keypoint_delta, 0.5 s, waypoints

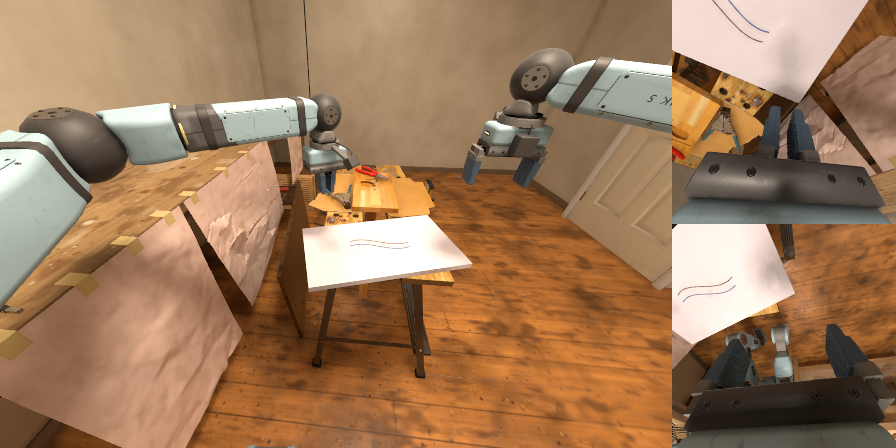R 331 193 435, 0 100 0, 100 0 -9, 94. L -27 261 531, -1 100 -1, -90 -1 -44, 13. Camera 1223, 0 58 81, 100 0 0

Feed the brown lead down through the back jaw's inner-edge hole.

R500500500 L624564477513501489490500516
